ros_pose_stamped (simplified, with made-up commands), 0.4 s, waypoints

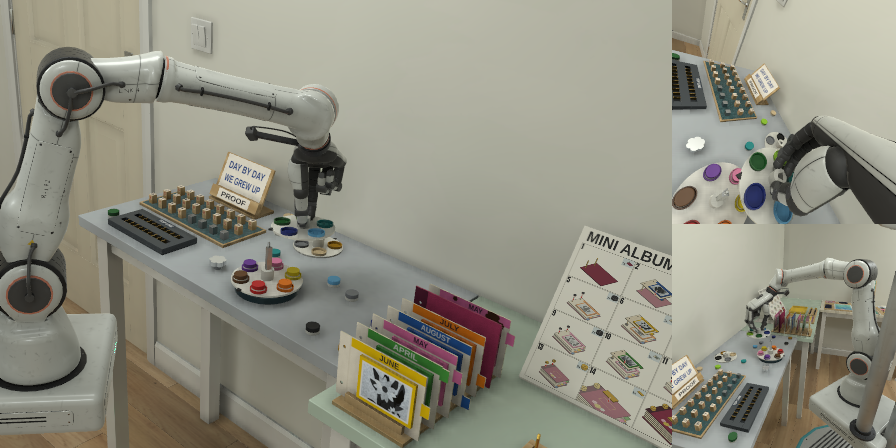R 569 212 962, 2 -1 -100, 26 97 0, 17, tips 22 46 176, 34 85 178, 9 84 178, -14 61 80, -31 59 72. Base. Camera 333 -1245 1595, 19 90 -40, 98 -17 8
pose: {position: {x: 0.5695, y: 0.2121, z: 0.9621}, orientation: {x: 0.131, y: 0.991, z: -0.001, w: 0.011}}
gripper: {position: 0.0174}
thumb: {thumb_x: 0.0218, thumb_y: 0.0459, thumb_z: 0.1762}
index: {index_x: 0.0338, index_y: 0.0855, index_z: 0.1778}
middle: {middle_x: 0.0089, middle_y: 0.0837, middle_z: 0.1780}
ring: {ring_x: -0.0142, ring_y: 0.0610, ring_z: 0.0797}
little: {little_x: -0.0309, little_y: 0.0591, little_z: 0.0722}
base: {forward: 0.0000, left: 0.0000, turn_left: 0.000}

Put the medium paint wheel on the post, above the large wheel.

pose: {position: {x: 0.5122, y: 0.1871, z: 0.9801}, orientation: {x: -0.093, y: 0.996, z: -0.003, w: 0.000}}
gripper: {position: 0.0028}
thumb: {thumb_x: 0.0228, thumb_y: 0.0600, thumb_z: 0.1723}
index: {index_x: 0.0325, index_y: 0.0790, index_z: 0.1758}
middle: {middle_x: 0.0086, middle_y: 0.0764, middle_z: 0.1751}
ring: {ring_x: -0.0146, ring_y: 0.0607, ring_z: 0.0798}
little: {little_x: -0.0301, little_y: 0.0586, little_z: 0.0727}
